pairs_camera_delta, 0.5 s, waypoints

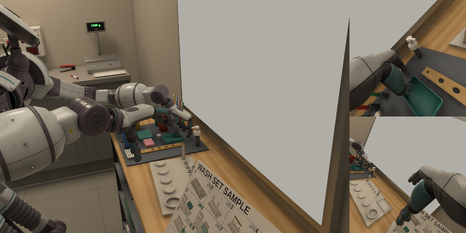R -65 69 978, 39 69 61, 63 -68 38, 119, tips 21 -14 152, 30 130 154, 6 130 155. L 47 97 1752, 5 93 36, -99 1 12, 17, tips 22 -32 153, 23 -84 155, 9 -55 93. Base. Camera 762, -5 -93 -36

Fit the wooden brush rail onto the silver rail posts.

R: position x=+0 y=+0 z=+0 rotation rx=+0.1 ry=+0.0 rz=+0.0 thumb thumb_x=+0 thumb_y=+0 thumb_z=+0 index index_x=+0 index_y=+0 index_z=+0 middle middle_x=+0 middle_y=+0 middle_z=+0 | L: position x=-12 y=-46 z=-44 rotation rx=+1.3 ry=+16.5 rz=+6.1 grip=-1 thumb thumb_x=+0 thumb_y=+0 thumb_z=+0 index index_x=+0 index_y=+0 index_z=-1 middle middle_x=+0 middle_y=+0 middle_z=+0 | base forward=+0 left=+0 turn_left=+0.0
